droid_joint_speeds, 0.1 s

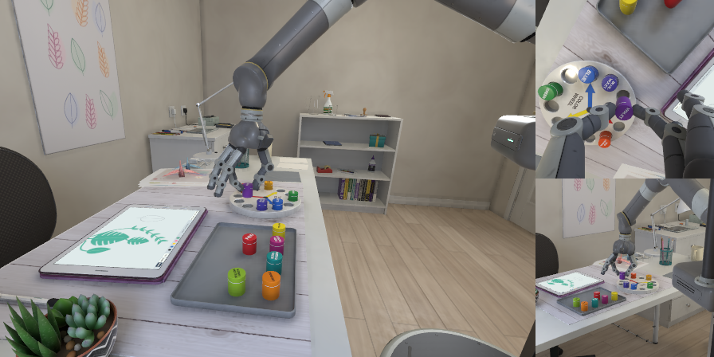R joints -10 54 3 78 -14 53 -60, 708 145 89, 3 4 -100, 53 84 5, 24, tips 0 -26 175, 30 94 176, 0 21 177, -30 95 176. Torso joints 760. Base. Camera 323 730 323, 46 -84 -30, -87 -49 3

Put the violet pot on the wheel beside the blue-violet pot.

[-0.01, 0.17, 0.01, -0.04, 0.03, -0.15, 0.06, 0.94, 0.000, 0.000, 0.000, 0.000, 0.000, 0.000, 0.000, 0.000, 0.000, 0.000, 0.000, 0.000, -0.001, 0.000, 0.000, 0.00]
